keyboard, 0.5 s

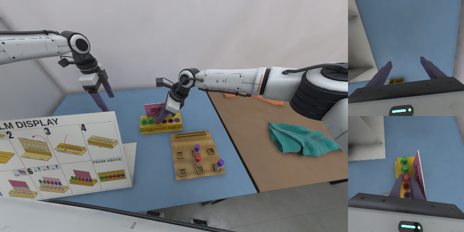R -73 429 370, -49 87 6, 12 0 99, 25. L -321 380 432, -1 100 1, -13 -1 99, 102. Base. Head 8 48. Camera 499, 0 74 67, 100 0 0

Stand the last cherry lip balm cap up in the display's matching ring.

R> d70 r27 s70
